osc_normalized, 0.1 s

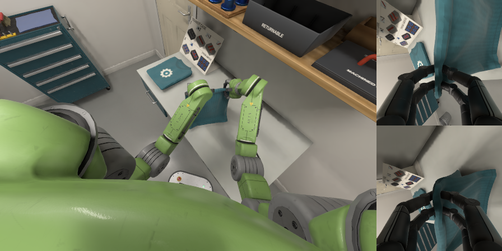R 638 -68 275, 61 25 -75, -69 -29 -66, 4, tips 18 -12 145, 18 8 143, -18 9 144, -18 -10 144. L 560 122 275, 61 25 -75, -70 -29 -66, 4, tips 19 9 143, 18 -11 145, -18 -12 145, -18 9 144. Base. Camera 94 16 827, 43 12 -90, 27 -96 0

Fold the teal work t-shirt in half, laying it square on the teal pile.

[-0.011, 0.016, 0.050, 0.014, -0.043, -0.044, 1.00, 0.000, 0.000, 0.000, 0.000, 0.000, 0.000, 0.000, 0.000, 0.000, 0.000, 0.000, 0.000, 0.017, 0.021, 0.049, 0.014, -0.044, -0.042, 1.00, 0.000, 0.000, 0.000, 0.000, 0.000, 0.000, 0.000, 0.000, 0.000, 0.000, 0.000, 0.000, 0.000, 0.000, 0.000]
